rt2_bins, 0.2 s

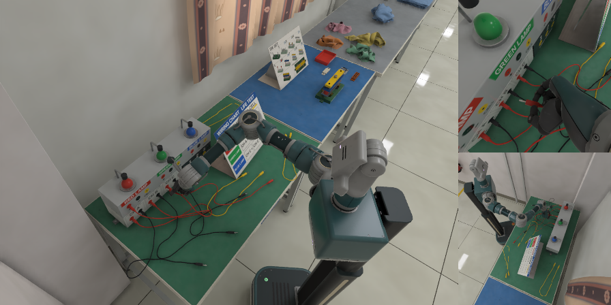R 636 -235 129, 59 25 -77, -34 -78 -52, 1, tips 17 34 106, 19 55 109, 7 45 63, -10 43 56, -22 42 51. Base. Camera 403 467 1249, 0 -65 -76, -100 -5 5

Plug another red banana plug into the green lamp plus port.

0 133 107 126 136 129 108 255 128 128 128 128 128 128 128 128 128 128 128 128 128 128 128 128 128 128
